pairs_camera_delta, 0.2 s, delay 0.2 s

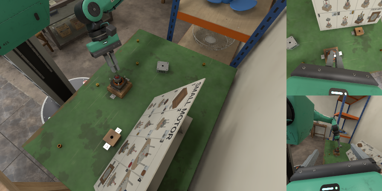R -469 21 321, 65 -62 43, 70 29 -65, 110. L -112 -108 598, 31 78 55, -79 53 -31, 7. Base. Camera 617, 0 -50 -87

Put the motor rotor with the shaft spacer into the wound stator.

R: position x=+0 y=+0 z=+0 | L: position x=+1 y=+1 z=+6 grip=-7 | base forward=+0 left=+0 turn_left=+0.0
